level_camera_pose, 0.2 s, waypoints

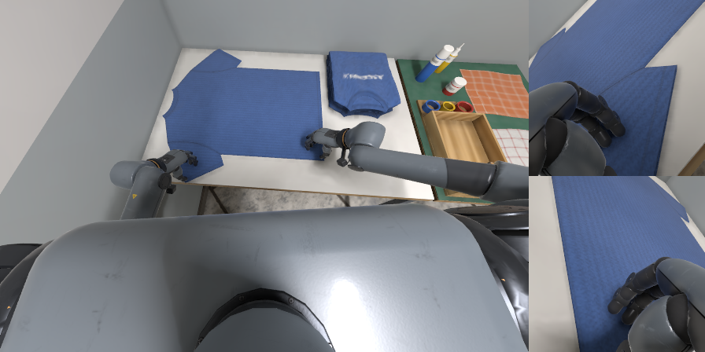R 203 613 346, 0 100 1, -71 -1 70, 44, tips 17 17 124, 26 77 125, 6 77 125, -15 76 121. L -287 613 264, 1 100 2, -33 2 -94, 48, tips 17 -14 124, 26 -79 125, 6 -79 124, -15 -79 121. Base. Head -3 69. Camera 630, 0 93 36, 100 0 0
R551653336500600501429499570044t500500500i500500500m500500500r500500500 L428653316501600502467502406048t500500500i500500500m500500500r500500500 B500500500 E500500

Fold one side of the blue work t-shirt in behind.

R551654337499600501429499570026t502516497i499491498m500495499r500495500 L429654317501600502467503406031t502483498i499508499m500504499r501505500
